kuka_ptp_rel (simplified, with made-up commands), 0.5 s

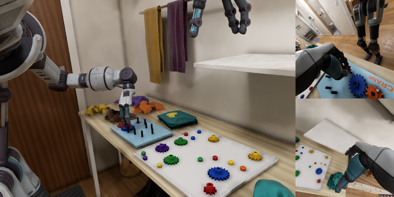R joints 127 77 -92 124 80 -80 48, 566 -352 525, 0 0 -100, 100 0 0, 119, tips 21 -14 152, 30 130 154, 6 130 155. L joints 33 56 -35 111 95 -84 -78, 457 255 95, -1 -2 -100, 41 91 -2, 12, tips 21 -41 153, 33 -73 154, 8 -73 154. Torso joints 547. Camera 165 -845 518, 35 90 -26, 92 -38 -8

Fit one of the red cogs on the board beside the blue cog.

L: PTP_REL {A1 0.24, A2 -0.78, A3 -0.76, A4 -1.20, A5 -0.44, A6 -0.94, A7 -2.41}
L: GRIP(0.0)
